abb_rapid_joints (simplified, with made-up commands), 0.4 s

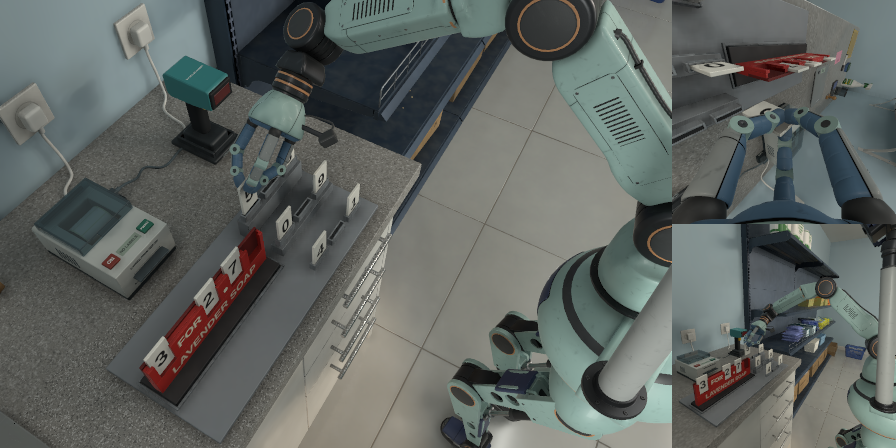R joints -19 34 78 56 67 -82, 496 381 166, -17 77 -61, 35 63 69, 0, tips 0 -5 146, 5 3 146, -10 7 147. Torso joints 269. Base. Camera 37 693 831, 38 -43 -82, -73 -68 2
MoveAbsJ [-18.9,33.9,78.0,55.7,66.9,-81.7], v10, fine, tool0;
g_MoveTo 0.0;
Set_thumb [0.0,-5.3,146.2];
Set_index [5.3,3.4,145.5];
Set_middle [-10.2,7.1,146.8];
Set_torso [269.2];
Set_base [0.0,0.0,0.0];

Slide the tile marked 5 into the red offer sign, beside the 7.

MoveAbsJ [-25.1,27.5,87.3,57.3,59.5,-78.5], v200, fine, tool0;
g_MoveTo 20.6;
Set_thumb [0.0,15.7,132.8];
Set_index [-17.8,-10.5,126.5];
Set_middle [16.7,-9.5,126.3];
